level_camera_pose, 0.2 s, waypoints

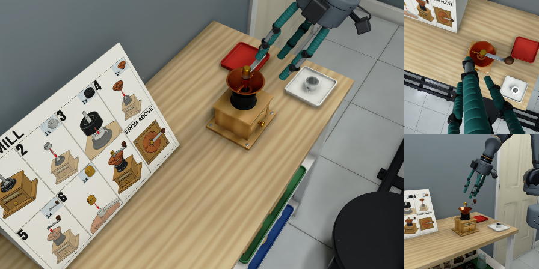R 151 602 653, -43 90 0, -40 -19 90, 59. Camera 864, -1 80 61, 100 1 0
R538650413457590500460481590059

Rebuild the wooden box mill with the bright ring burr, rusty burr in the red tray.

R534654417468595501428475565046
